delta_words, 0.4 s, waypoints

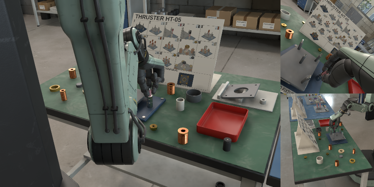R 7 481 918, 5 100 2, 52 -4 85, 8, tips 20 41 149, 31 68 150, 9 68 151, -13 50 71. Base. Camera 565, -2 47 88, 100 5 0

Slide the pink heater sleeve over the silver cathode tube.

R up 9 tipaway 0 open 15t500492500i500510500m500511500r500499504
